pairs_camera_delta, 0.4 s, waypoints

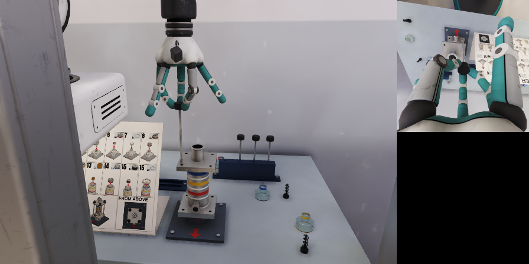R -42 -67 696, 0 95 31, -59 -26 77, 19, tips 0 -18 145, 95 -31 144, 11 15 146, -9 13 145, -100 -32 140. Base. Camera 520, -1 -94 -34

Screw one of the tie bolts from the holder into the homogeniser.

position x=+1 y=+49 z=+19 rotation rx=-0.2 ry=+0.0 rz=+0.0 grip=-14 thumb thumb_x=+0 thumb_y=+17 thumb_z=-10 index index_x=+4 index_y=-1 index_z=-3 middle middle_x=-8 middle_y=-16 middle_z=-10 ring ring_x=+6 ring_y=-9 ring_z=-6 little little_x=+0 little_y=+0 little_z=+0
